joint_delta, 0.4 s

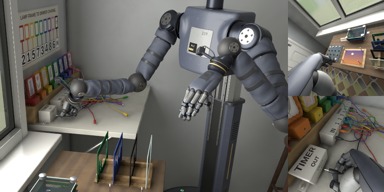R joints 27 8 -3 70 -30 -99 140, 575 -399 14, 46 -22 -86, -68 -71 -17, 0, tips 18 35 106, 19 57 108, 7 45 63, -10 43 56, -22 42 51. L joints 17 45 2 139 45 -107 33, 423 291 260, 0 0 -100, -100 0 0, 96, tips 15 12 123, 21 -106 124, 4 -106 125, -13 -107 122, -28 -104 102. Torso joints 754. Base. Camera 1149 934 646, -59 -74 -34, -79 61 5

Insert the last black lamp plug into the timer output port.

R520495507468493498521499t501504498i501496498m500500500r500500500l501500501 L500500500499500501499500
